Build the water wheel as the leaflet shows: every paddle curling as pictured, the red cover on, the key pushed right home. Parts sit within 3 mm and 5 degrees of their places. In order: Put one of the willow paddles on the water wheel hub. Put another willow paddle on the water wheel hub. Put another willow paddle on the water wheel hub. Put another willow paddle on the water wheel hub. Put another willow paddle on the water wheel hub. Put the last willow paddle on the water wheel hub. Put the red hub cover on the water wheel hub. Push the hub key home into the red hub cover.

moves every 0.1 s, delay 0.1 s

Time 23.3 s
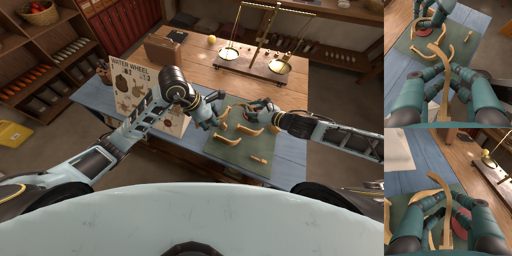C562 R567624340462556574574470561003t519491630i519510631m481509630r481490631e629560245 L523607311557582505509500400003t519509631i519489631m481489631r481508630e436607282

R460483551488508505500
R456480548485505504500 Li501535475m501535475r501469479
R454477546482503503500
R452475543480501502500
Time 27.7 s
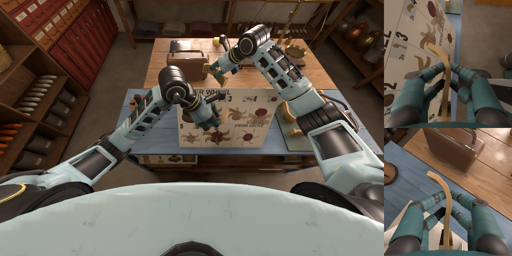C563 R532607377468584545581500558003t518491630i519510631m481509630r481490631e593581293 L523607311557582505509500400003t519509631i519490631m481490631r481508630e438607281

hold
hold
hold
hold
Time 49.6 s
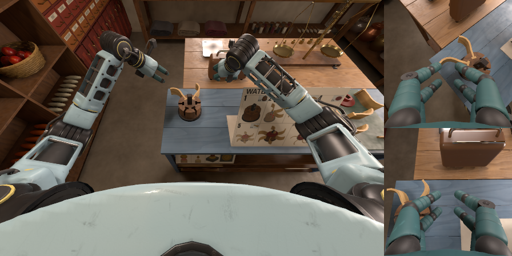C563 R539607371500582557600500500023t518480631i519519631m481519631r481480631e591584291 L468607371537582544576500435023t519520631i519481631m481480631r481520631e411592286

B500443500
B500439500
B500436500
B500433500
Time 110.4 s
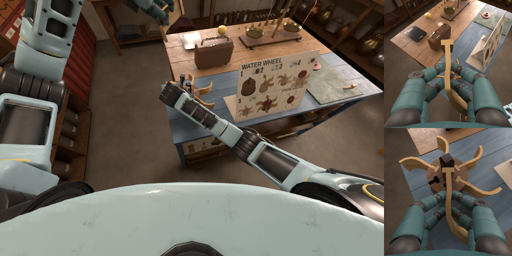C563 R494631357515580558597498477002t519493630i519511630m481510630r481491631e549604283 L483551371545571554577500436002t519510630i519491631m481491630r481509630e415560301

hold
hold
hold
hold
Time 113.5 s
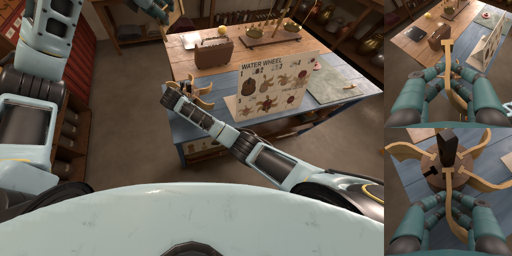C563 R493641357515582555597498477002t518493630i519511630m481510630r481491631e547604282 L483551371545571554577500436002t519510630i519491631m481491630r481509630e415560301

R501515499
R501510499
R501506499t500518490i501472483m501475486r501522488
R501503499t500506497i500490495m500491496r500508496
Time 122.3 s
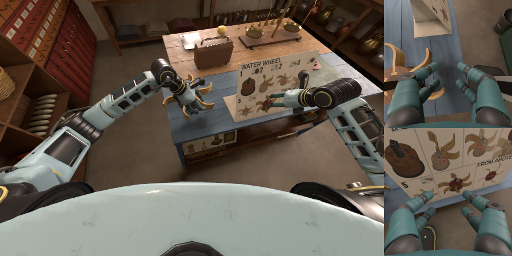C562 R598616341500582557600500500051t518467631i519534631m481534631r481466631e621587239 L512619337555583508513501401032t519524631i519476631m481477631r481524631e420590292

L526491472
hold
hold
hold
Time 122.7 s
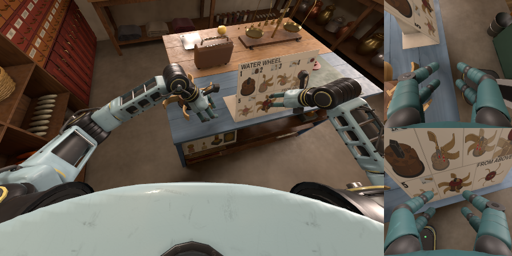C562 R598616341500582557600500500051t518467631i519534631m481534631r481466631e621587239 L522616327557582505508500400032t519524631i519476631m481477631r481524631e424591293

hold
hold
B500499500
B500497501
B500493502
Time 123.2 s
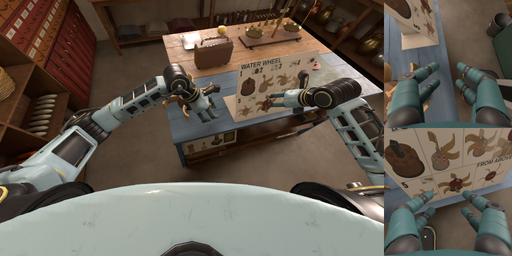C562 R598616341500582557600500500051t518467631i519534631m481534631r481466631e621587239 L523616326557582505508500400032t519524631i519476631m481477631r481524631e424591293

B500489503
B501484504
B501481505
B501477507
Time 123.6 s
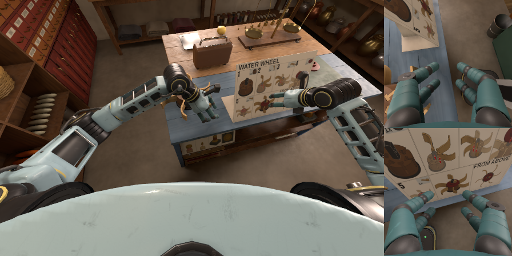C562 R598616341500582557600500500051t518467631i519534631m481534631r481466631e621587239 L523616327557582505508500400032t519524631i519476631m481477631r481524631e424592293

B501473508
B501469509
B501466509
B502463510
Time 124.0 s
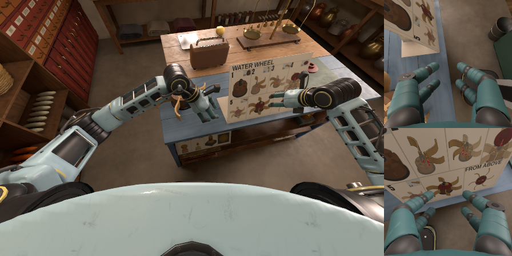C562 R598616341500582557600500500051t518467631i519534631m481534631r481466631e620587238 L523616326557582505508500400032t519524631i519476631m481477631r481524631e423591293

B502460511
R500499499 B502456512
B502453513
B503450514
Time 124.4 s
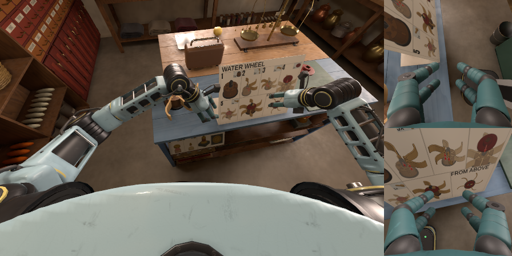C562 R599616341500582557600500500051t518467631i519534631m481534631r481466631e619587238 L523616327557582505508500400032t519524631i519476631m481477631r481524631e423591293

B503447515
B503444516
B502442516
B503440517
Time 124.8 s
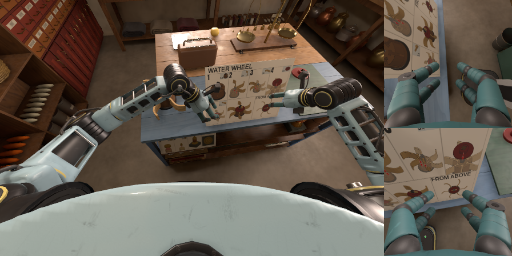C562 R598616341500582557600500500051t518467631i519534631m481534631r481466631e619587238 L523616327557582505508500400032t519524631i519476631m481477631r481524631e422591293

B503438517
B503436518
B503435518
B504433519
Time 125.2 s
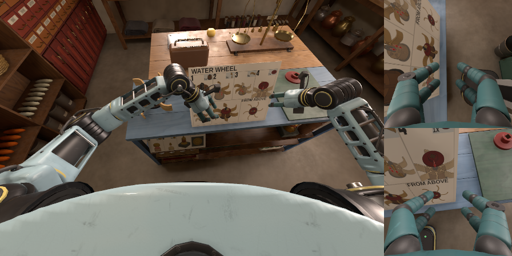C562 R598616341500582557600500500051t518467631i519534631m481534631r481466631e618587238 L523616327557582505508500400032t519524631i519476631m481477631r481524631e422591293

B504431519
B503430519
B503430519
B504429520
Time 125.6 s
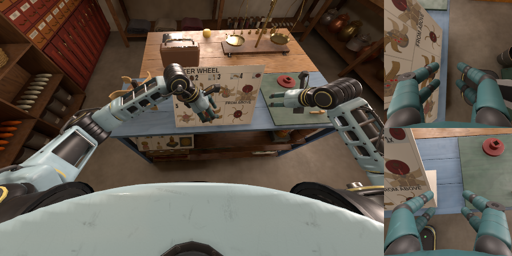C563 R598616341500582557600500500051t518467631i519534631m481534631r481466631e618587238 L523616327557582505508500400032t519524631i519476631m481477631r481524631e421591293

B504428520
B504428520
B504428520
B504429520
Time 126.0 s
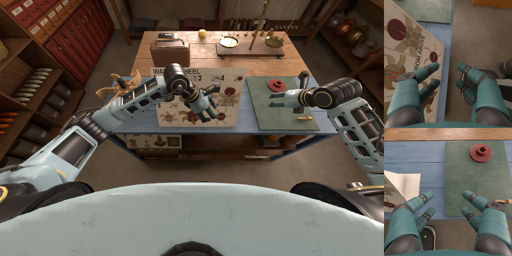C562 R598616341500582557600500500051t518467631i519534631m481534631r481466631e618587238 L523616327557582505508500400032t519524631i519476631m481477631r481524631e421591293

B503429520
B503430520
B504430520
B504432519
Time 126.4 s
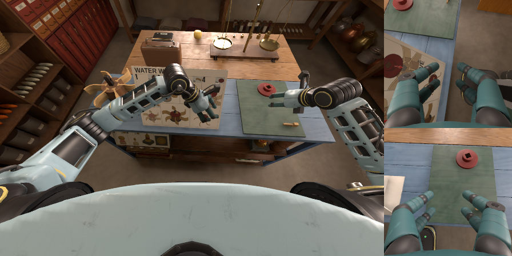C562 R598616341500582557600500500051t518467631i519534631m481534631r481466631e618587238 L523616327557582505508500400032t519524631i519476631m481477631r481524631e421592294

B503433518
B503435518
B503436518
B503438517
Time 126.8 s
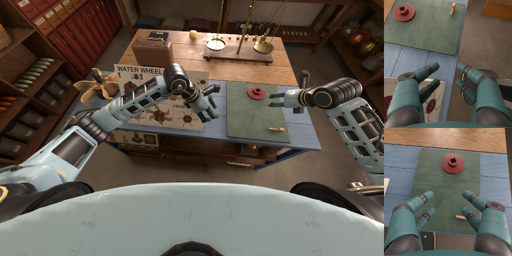C562 R598616341500582557600500500051t518467631i519534631m481534631r481466631e618587238 L523616327557582505508500400032t519524631i519476631m481477631r481524631e421591293

B503440517
B503443516
B503445515
B503448514
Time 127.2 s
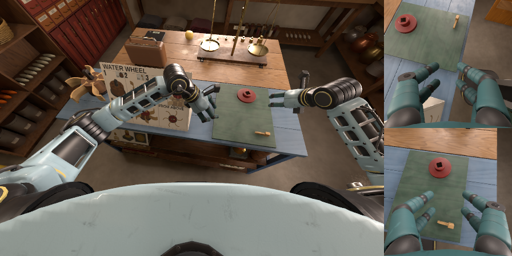C562 R598616341500582557600500500051t518467631i519534631m481534631r481466631e618587238 L522616327557582505508500400032t519524631i519476631m481477631r481524631e421591293

B502450514
B502453513
B502457512
B502460511
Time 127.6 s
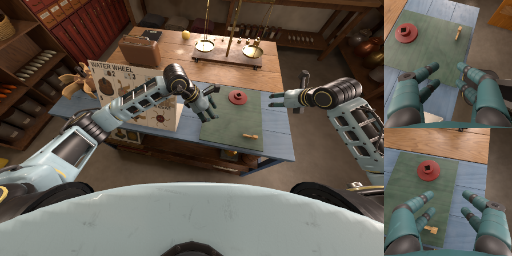C562 R598616341500582557600500500051t518467631i519534631m481534631r481466631e619587238 L522616327557582505508500400032t519524631i519476631m481477631r481524631e422592293

B501463511
B501467510
B501471508
B501474507
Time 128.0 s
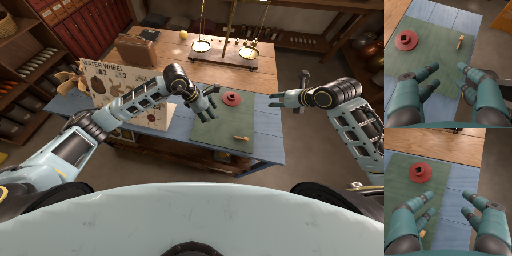C562 R598616341500582557600500500051t518467631i519534631m481534631r481466631e619587238 L522616327557582505508500400032t519524631i519476631m481477631r481524631e422592293

B501477506
B501481505
B501486504
B501490503
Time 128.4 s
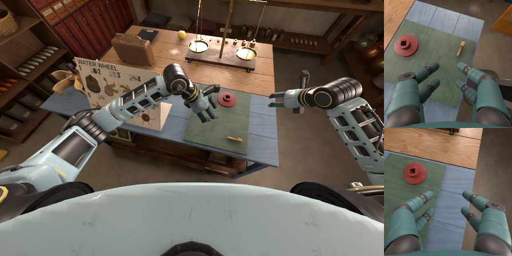C562 R598616341500582557600500500051t518467631i519534631m481534631r481466631e620587238 L522616327557582505508500400032t519524631i519476631m481477631r481524631e423592293

B500494502
hold
hold
hold
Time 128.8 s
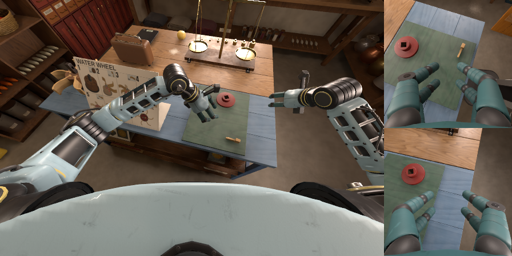C562 R598616341500582557600500500051t518467631i519534631m481534631r481466631e621587239 L522616326557582505508500400032t519524631i519476631m481477631r481524631e424592293

hold
hold
R488503510497499500500
R476506521493498500500
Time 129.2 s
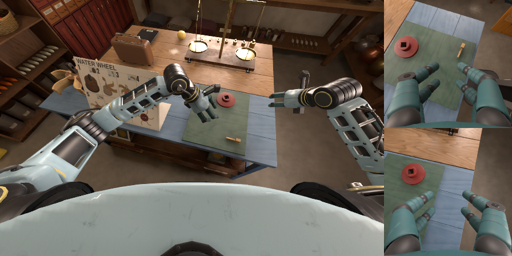C562 R598616341500582557600500500051t518467631i519534631m481534631r481466631e621587239 L523616326557582505508500400032t519524631i519476631m481477631r481524631e424591293

R462511534490496500500e484510561
R454513542487495500500
R447515547486494500500
R444516549486493499500
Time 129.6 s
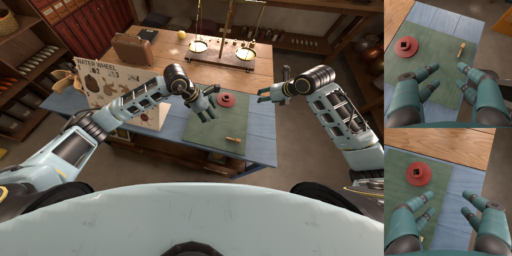C562 R587621352498588547600501503051t518467631i519534631m481534631r481466631e618589254 L523616327557582505508500400032t519524631i519476631m481477631r481524631e424592293

R442517548486493498500
R442519548486493498500
R444522547486494498500
R448525544486494498500
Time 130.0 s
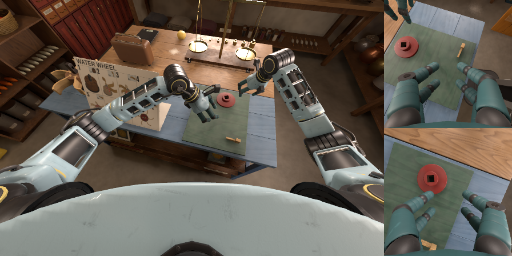C563 R570627368496595530599501510051t518467631i519534631m481534631r481466631e600593278 L523616326557582505508500400032t519524631i519476631m481477631r481524631e425592293

R457527535488495498500
R467526525491495498500
R480519514495497498500
hold
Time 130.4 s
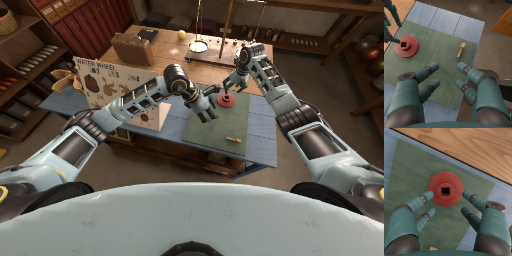C563 R557637379497599516599501516051t518467631i519534631m481534631r481466631e580587295 L523616326557582505508500400032t519524631i519476631m481477631r481524631e425591292

hold
hold
hold
hold
hold
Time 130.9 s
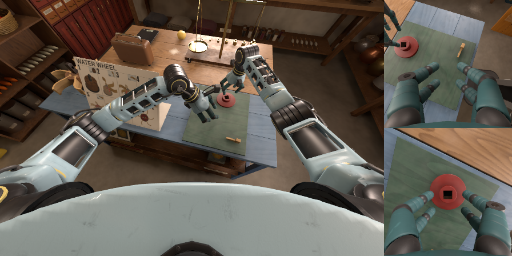C563 R555638380497599515599500517051t518467631i519534631m481534631r481466631e576585297 L523616326557582505508500400032t519524631i519476631m481477631r481524631e425592293

hold
R499499498
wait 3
R500514498
R500529498
R500538497
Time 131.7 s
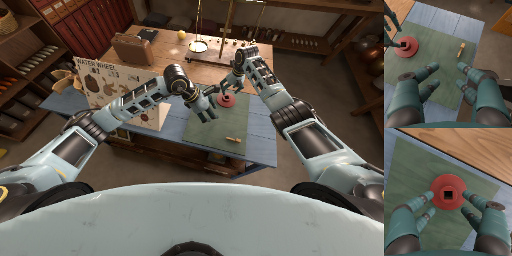C563 R555640380497599515599500516051t518467631i519534631m481534631r481466631e576586297 L523616326557582505508500400032t519524631i519476631m481477631r481524631e425592293

R500537498
R500530498
R500522498
R500513498
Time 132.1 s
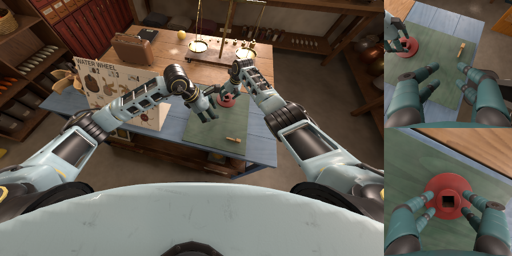C563 R555652380497599515599500516051t518467631i519534631m481534631r481466631e572588297 L523616326557582505508500400032t519524631i519476631m481477631r481524631e425591292

hold
hold
Rt500505500i500495500m500495500r500505500
hold
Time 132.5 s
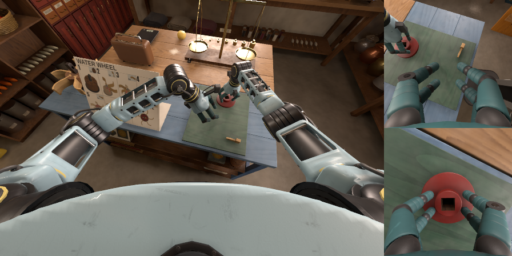C563 R555654380497599515599500517051t518467631i519534631m481534631r481466631e571588297 L523616326557582505508500400032t519524631i519476631m481477631r481524631e425592293

Rt500505500
Rt500504500i500496500m500495500r500505500
Rt500504500i500496500m500495500r500505500
Rt500504500i500496500m500495500r500505500
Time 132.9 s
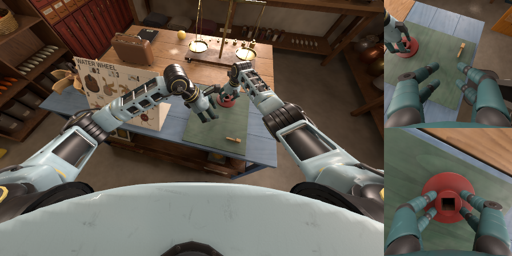C563 R555654380497599515599500517040t518473631i519529631m481529631r481471631e571588297 L523616326557582505508500400032t519524631i519476631m481477631r481524631e425592293

Rt500499500i500496500m500495500r500505500
Ri500501500m500495500r500505500
Rm500500499r500502500
Rt500510498i500486497m500486496r500514496
Rt500519494i500472490m500473490r500528489
Rt500525490i500463483m500463483r500537482
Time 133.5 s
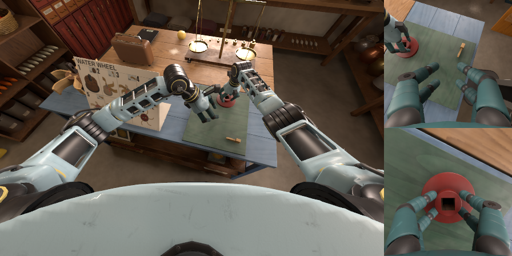C563 R555654380497599515599500516037t518474631i519527631m481526631r481474631e571588297 L523616326557582505508500400032t519524631i519476631m481477631r481524631e425592293

Rt500518494i500472489m500472489r500528489
Rt500517495i500473490m500473490r500526490
Rt500515496i500475491m500475491r500525491
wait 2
R500485499 L514504494500504500500
R500470499 L529508488500508500500
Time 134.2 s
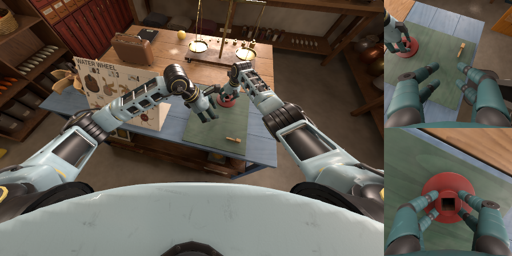C563 R555654380498599515599500516033t519476630i519525631m481524630r481476630e571588297 L523616326557582505508500400032t519524631i519476631m481477631r481524631e425592293

R500452498503499501500 L546514482500512500500
R500442497506498501500t499518494i500471488m500472488r500528488e527499494 L557518477501515501500
R500436495510497502500t499520493i500468486m500468486r500532486 L562522475501517501500
R500434493514496503500t499523491i500465483m500465483r500535483 L564525474501518501500
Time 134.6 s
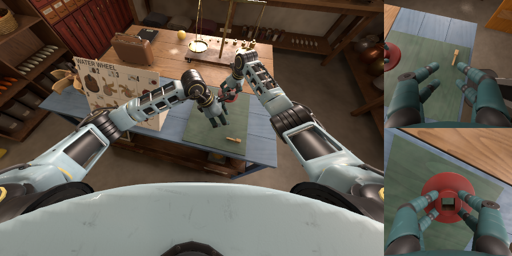C563 R555640380497598520598500517033t519476630i519525631m481524630r481476631e577588295 L538621321557582497495500400032t519524631i519476631m481477631r481524631e435592295

R500433492515495504500 L562528475501518500500
R501433492516495504500 L558530476501517500500
R500433491516495504500t500522492 L547532480501515500500
R500433490517495504500 L533531486501512500500
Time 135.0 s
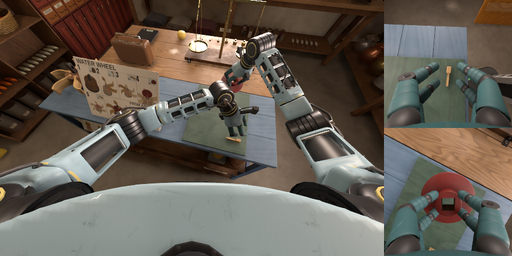C563 R555618378491593536597500523032t519476630i519525630m481524630r481476631e587589291 L557630313554583485475499403032t519524631i519476631m481477631r481524631e454591295

R500433489517495504500e522493491 L518522491
R500434489517495505500 L508511496501504499500
R500434488516495505500 L502503498
R499435487516494505500
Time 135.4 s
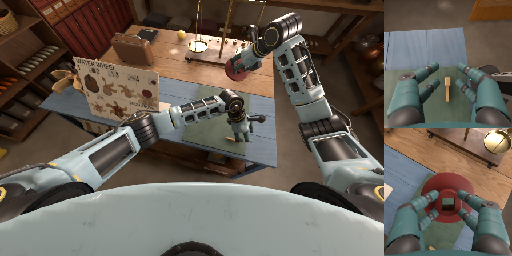C563 R555597375485584552596500528032t519476630i519525630m481524630r481476631e594587288 L564637310552583481466500406032t519524631i519476631m481477631r481524631e464591292

R500438486515495505500
R500444486514495505500
R500461489510497504500
R499478494
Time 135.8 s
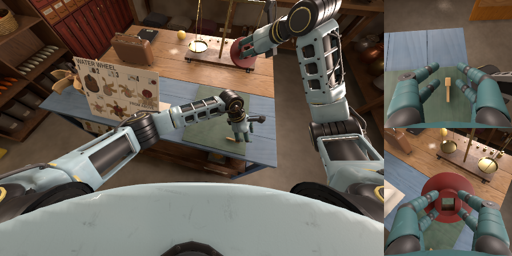C563 R556577372477573564594500533032t519476630i519525630m481524630r481476631e599585286 L564637310553583481466500406032t519524631i519476631m481477631r481524631e464591292

hold
hold
hold
hold
L499514498
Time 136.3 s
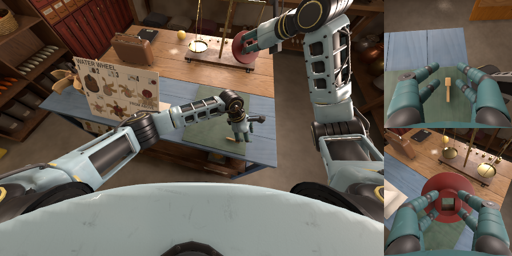C563 R556574371476571566594500534032t519476630i519525630m481524630r481476631e600585286 L564637310553583481466500406032t519524631i519476631m481477631r481524631e464591292

L498529498e506511490
L498538498499499500500
L499537499
L499530498
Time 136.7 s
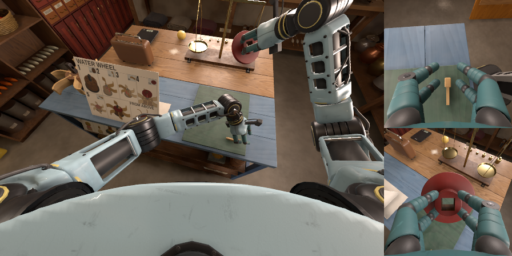C563 R556574371476571566594500534032t519476630i519525630m481524630r481476631e600585286 L564645310552583481466500406032t519524631i519476631m481477631r481524631e465594290

Rt499522492i501465484m501465484r501534484 L499522499
Ri501465484m501465484r501534484 L498513499501500500500
Ri501465484m501466484r501534484
Ri501465483m501466483r501534483
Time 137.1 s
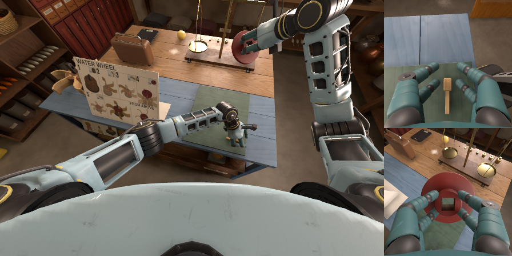C563 R555574371476571566594500534032t519476630i519525630m481524630r481476631e600585286 L564653310553583481466499406032t519524631i519476631m481477631r481524631e467596287

Ri501465483m501465483r501534483 Lt500494500i500505500m500505500r500495500
Ri501465484m501465484r501534484
Ri501465484m501466484r501534484 Lt500494500i500505500m500505500
Ri501465484m501465484r501534484 Lt500494500i500505500m500505500r500495500
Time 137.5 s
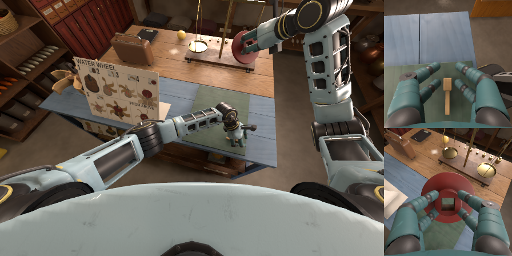C563 R555574371476571566594501534032t519476630i519525630m481524630r481476631e600585286 L564654310552583481466500406024t519520631i519479631m481480631r481520631e467596287

Ri502465483m502465483r502534483 Lt500494500i500505500m500505500r500495500
Ri502465483m502465483r502534483 Lt500494500i500505500m500505500r500495500
Ri502465483m502465483r502534483 Lt500494500i500505500m500505500r500495500
Ri502465483m502466483r502534484 Lt500494500i500505500m500501500r500501500
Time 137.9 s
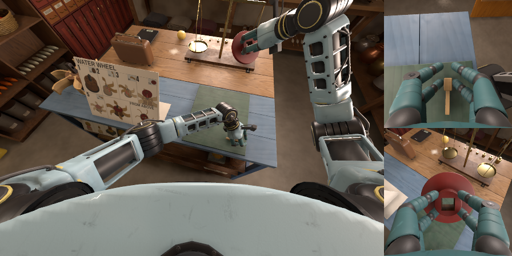C563 R555574371476571566594501534032t519476630i519525630m481524630r481476631e600585286 L564654310552583481466500406011t519512631i519485631m481485631r481515631e467596287

Ri502465483m502465483r502534484 Lt500494500i500505500m500499500r500501500
Ri502465483m502465483r502534484 Li500505500
Ri502465483m502465483r502534483 Li500505500
Ri502465483m502465483r502534483 Li500505500
